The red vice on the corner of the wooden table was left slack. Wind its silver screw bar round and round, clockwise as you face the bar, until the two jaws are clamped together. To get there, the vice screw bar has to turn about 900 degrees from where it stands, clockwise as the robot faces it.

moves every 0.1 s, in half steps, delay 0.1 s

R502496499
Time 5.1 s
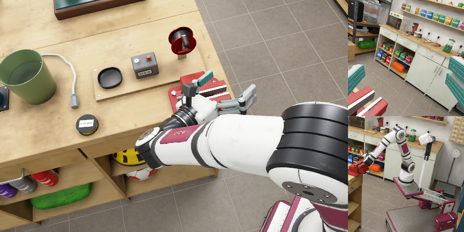C561 R522650354571506570568469433120e535586282

R499498484502496503500
R494498458504488507500
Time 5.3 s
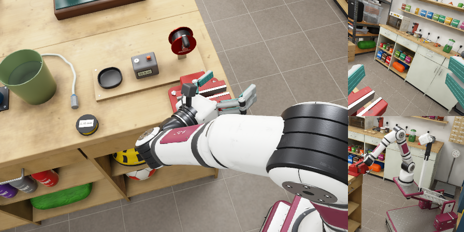C561 R522650354571506570568469433120e535586282

R488502431507480510500
R483512413511474512500
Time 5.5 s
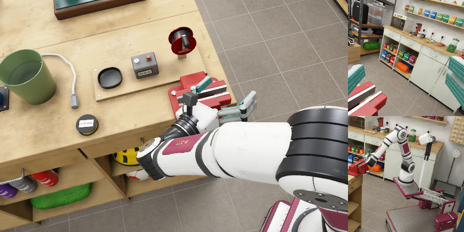C561 R521650348567507574573473437120e537585280

R481518404512470511500
R481520400512470511500
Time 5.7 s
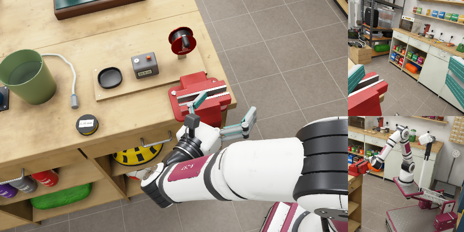C561 R519653338558506581581479445120e540583276

R480528405514470510500
R476542415513470506500
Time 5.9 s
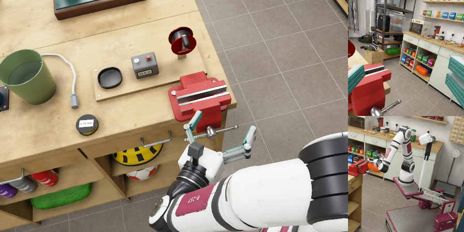C561 R517655327547504588587485454120e541582272

R472562437512474499500
R469580465510480493500
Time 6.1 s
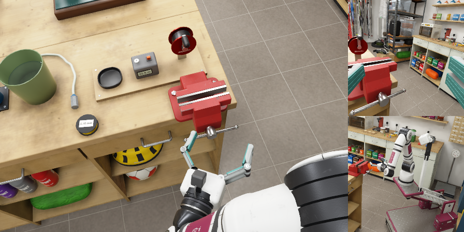C561 R513661318536500593592488464120e537584267

R464592490509484489500
R465592505507488486500
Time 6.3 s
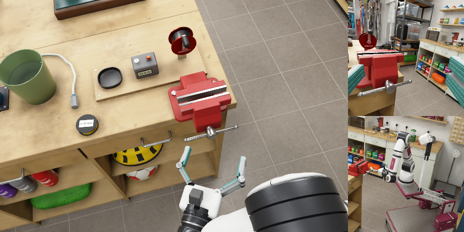C561 R511668316531496595594487469120e527590263

R470580508506492487500
R477558508502494489500
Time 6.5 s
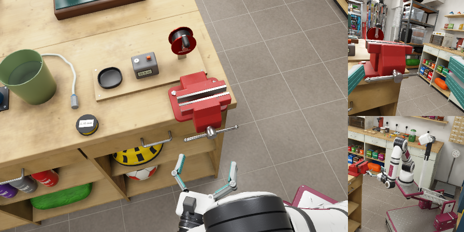C561 R505681316525490596595482473120e515599261

R487532506
R495510503499498498500
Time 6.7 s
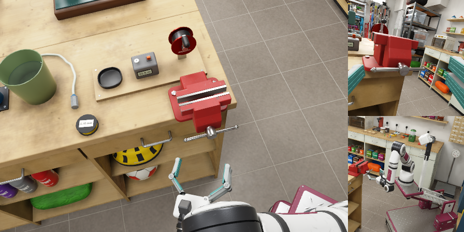C561 R503685317524489596594480474120e508607260

hold
hold
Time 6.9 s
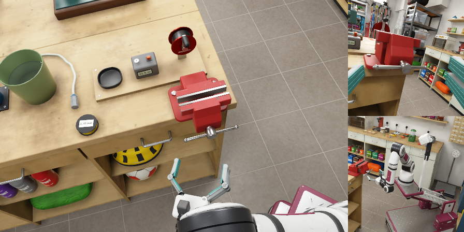C561 R502687317523488597594479475120e506608260

hold
hold
hold
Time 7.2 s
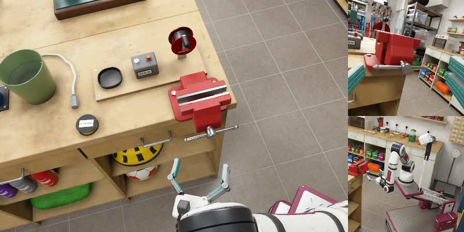C561 R502687317523489597594479475120e506608260

R506494501
R506492501
hold
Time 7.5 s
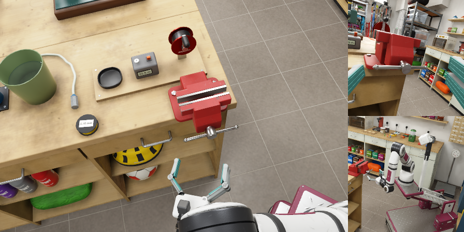C561 R503687317523489597594479475120e507608260

hold
hold
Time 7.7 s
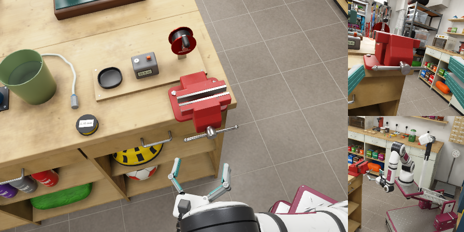C561 R503686318523489597594479475120e507607260

R506492516500500500460
R510486532500500500460
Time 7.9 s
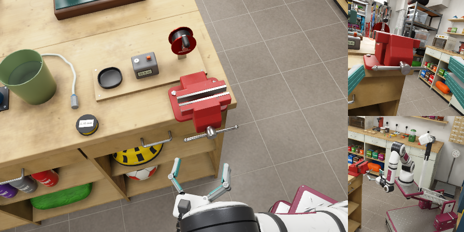C561 R503686318523489597594479475120e507607260

R515480543500500500460
R514478546500500500460
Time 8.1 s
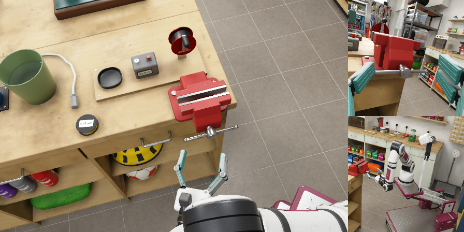C561 R504685321523489597594479475098e508606262

R513478549500500500460
R514480546500500500460
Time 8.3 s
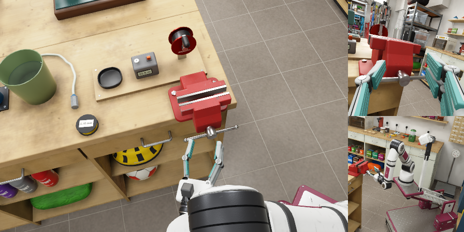C561 R505683327523489597594478475054e509604265

R512482540500498500460
R512484535
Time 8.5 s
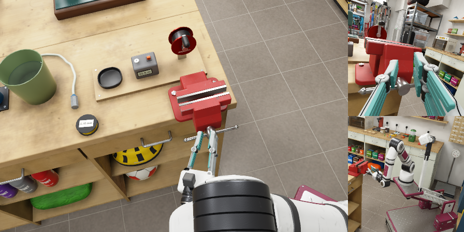C561 R507681332523489597594478475022e511603268

R513490534
R517494537
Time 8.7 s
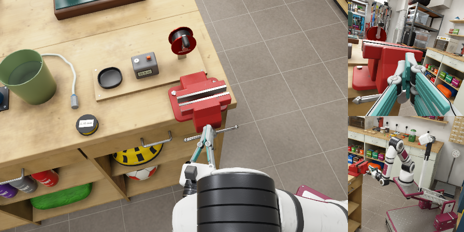C561 R508680336522489597594478476000e512601270

R524498532
R533502524
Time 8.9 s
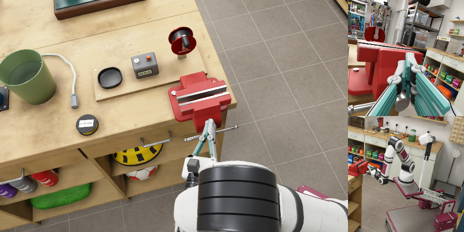C561 R509680340522489597594478475000e512601272

R543510517
R553520515
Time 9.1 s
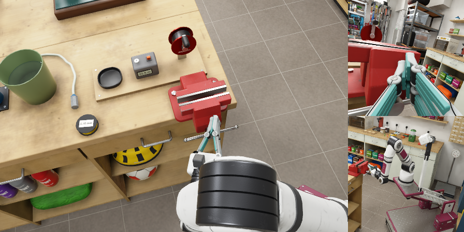C561 R513681342522489597595478476000e512601273

R555540514
R548560511500502500500
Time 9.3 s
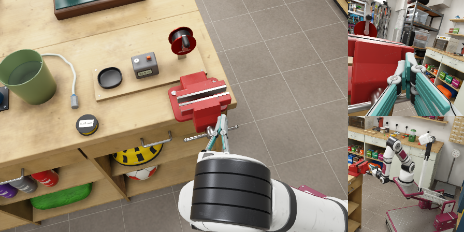C561 R519684344522489597595478476000e511603275

R528580505
R506592501
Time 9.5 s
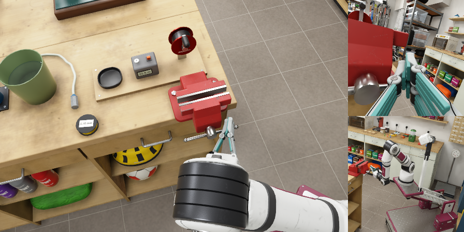C561 R523691345522488597594478475000e504609276

R472594495
R443578487498500501500
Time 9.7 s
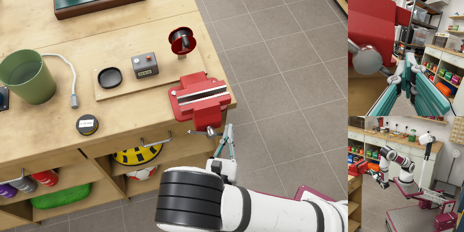C561 R523702345523488597594478475000e496620277

R417554481
R405524480
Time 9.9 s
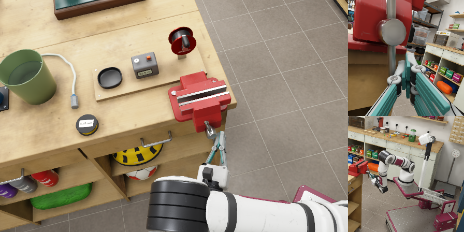C561 R516709343523488597594478475000e492629276

R399488479
R407454480
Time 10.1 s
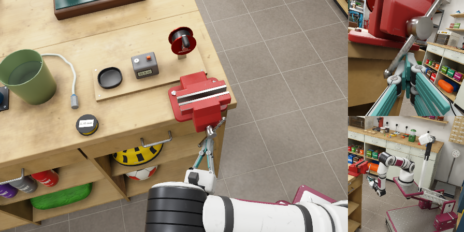C561 R508711342524488596594478474000e490631275

R427422484
R457402490
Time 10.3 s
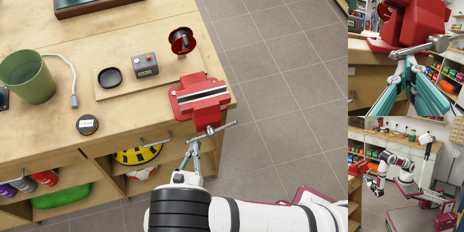C561 R498707340523489597594478475000e492627273

R492394498
R526398507
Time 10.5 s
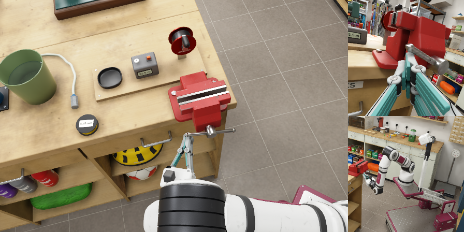C561 R493695339523489597594479475000e497619272

R559414516
R578436520
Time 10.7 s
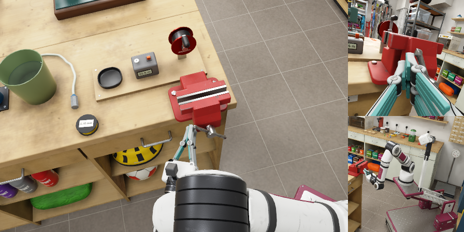C561 R496688340523489597594479475000e504610272

R598472524
R603504525
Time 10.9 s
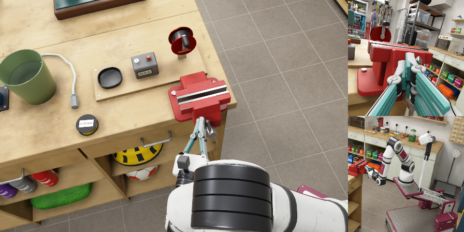C561 R503681342522490597595478476000e511603273

R599538522
R582566518
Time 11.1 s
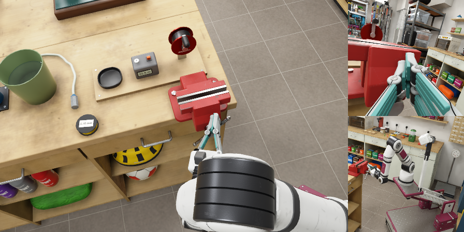C561 R515682345522489597595479477000e512601274

R547588509e422596528
R517598503
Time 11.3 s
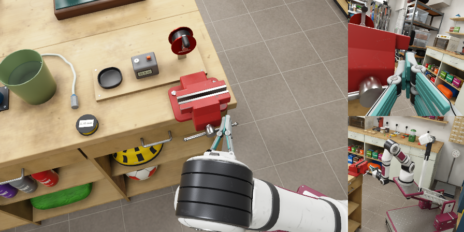C561 R522690346522488597595479476000e506608277

R479598497
R447584490
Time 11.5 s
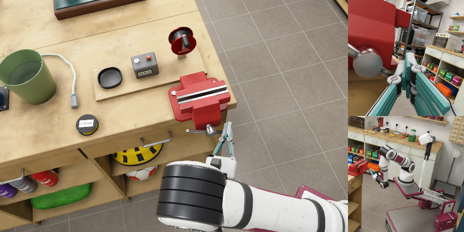C561 R522701346523487597594478475000e497619279

R421560483
R407528480
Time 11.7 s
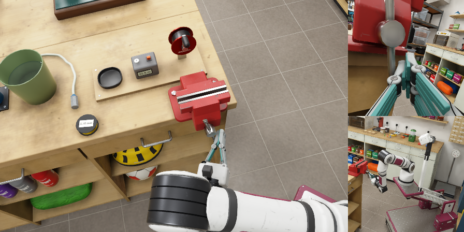C561 R516709345523488596594478475000e492628278

R402492479
R407458480
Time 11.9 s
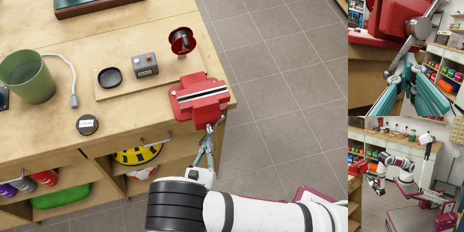C561 R506711343524488596594478474000e491631277

R425426485
R453406491
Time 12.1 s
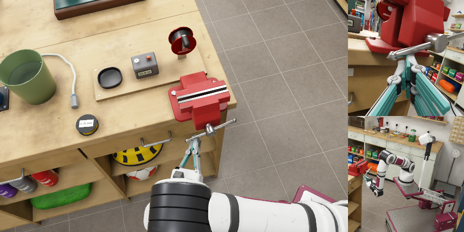C561 R496706341524489596594479474000e492627275

R489396498
R523398506
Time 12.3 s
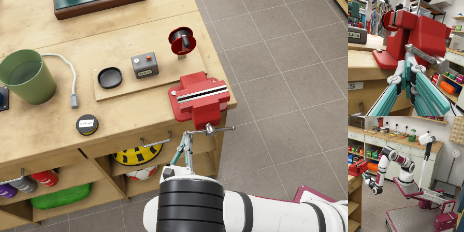C561 R492696340523489597594479475000e497619274

R556414515
R578436520
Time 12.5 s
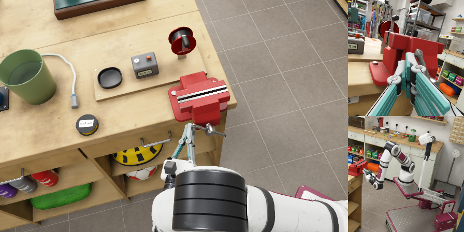C561 R496685341523489597595479475000e504610273

R595470523
R602500523
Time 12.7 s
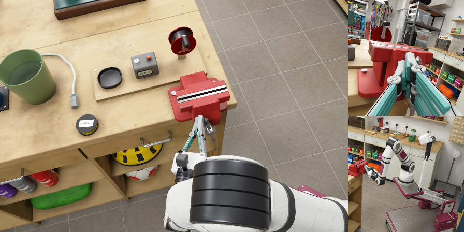C561 R504680344522490597595479477000e510603274

R599536522
R584566518
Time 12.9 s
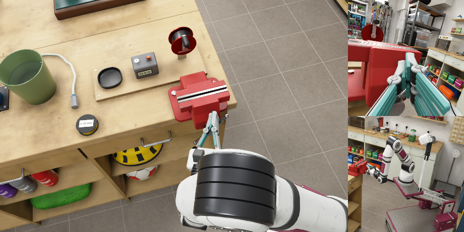C561 R514682346521489597595479477000e512601276

R551588512e424592530
R521598505
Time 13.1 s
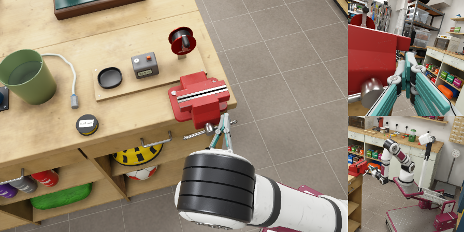C561 R521690348522489597595479476000e506607278

R483598497
R452586489
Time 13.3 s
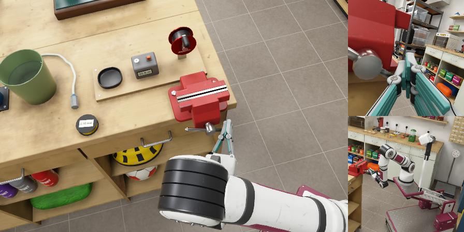C561 R522700348523488597594478475000e498618281

R424562484
R407534480
